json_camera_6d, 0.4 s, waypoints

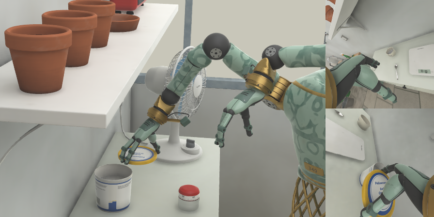R -62 143 1552, -10 91 40, -78 18 -60, 81, tips 13 -20 98, 18 97 100, 4 100 100. L 164 64 1204, -3 95 31, 78 -17 60, 81, tips 13 10 103, 18 -89 104, 3 -89 105. Camera 1566, 3 -95 -31
{"right": {"position": [-0.062, 0.143, 1.552], "rotation": [0.613, 0.379, -0.693, -0.783, 0.175, -0.597], "gripper": 0.081, "thumb": [0.013, -0.020, 0.098], "index": [0.018, 0.097, 0.100], "middle": [0.004, 0.100, 0.100]}, "left": {"position": [0.164, 0.064, 1.204], "rotation": [-0.626, -0.263, 0.734, 0.779, -0.173, 0.602], "gripper": 0.081, "thumb": [0.013, 0.010, 0.103], "index": [0.018, -0.089, 0.104], "middle": [0.003, -0.089, 0.105]}}

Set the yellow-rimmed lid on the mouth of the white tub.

{"right": {"position": [-0.118, 0.161, 1.510], "rotation": [0.613, 0.380, -0.693, -0.782, 0.167, -0.600], "gripper": 0.081, "thumb": [0.012, -0.018, 0.098], "index": [0.018, 0.090, 0.103], "middle": [0.004, 0.095, 0.101]}, "left": {"position": [0.164, 0.064, 1.203], "rotation": [-0.625, -0.264, 0.734, 0.780, -0.173, 0.602], "gripper": 0.081, "thumb": [0.013, 0.010, 0.103], "index": [0.018, -0.089, 0.104], "middle": [0.003, -0.089, 0.105]}}
